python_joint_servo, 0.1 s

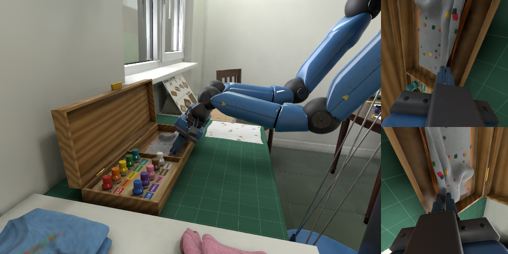R joints -19 26 70 -14 -69 -69, 676 -68 36, 50 -8 -86, 87 1 50, 11. L joints -13 23 74 -8 -69 -75, 674 103 35, 50 1 -87, -87 -1 -50, 2. Torso joints 640. Base. Camera 458 857 391, 20 -92 -33, -97 -23 4
right.servo_j([-0.328, 0.454, 1.217, -0.252, -1.202, -1.198])
right.gripper.move(0.011)
left.servo_j([-0.234, 0.406, 1.292, -0.136, -1.196, -1.304])
left.gripper.move(0.002)
torso.move(0.640)
base.move(0.000, 0.000, 0.000)

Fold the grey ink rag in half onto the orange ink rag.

right.servo_j([-0.328, 0.454, 1.218, -0.253, -1.203, -1.197])
right.gripper.move(0.016)
left.servo_j([-0.234, 0.405, 1.293, -0.138, -1.196, -1.303])
left.gripper.move(0.015)
